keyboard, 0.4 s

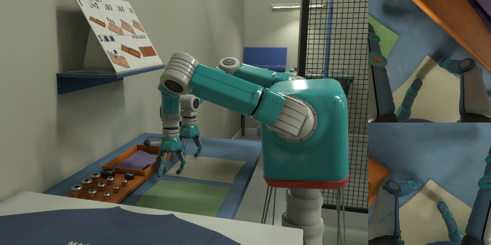R 18 470 1515, 0 100 0, 92 0 -40, 41, tips 0 -27 123, 96 0 109, 0 27 123, -92 0 112. L -51 471 1318, -1 100 -3, -91 1 41, 40, tips 0 27 123, 93 0 111, 0 -27 123, -96 0 108. Base. Camera 488, 0 22 98, 100 1 0

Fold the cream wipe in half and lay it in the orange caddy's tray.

R> f4 L> a1 f4
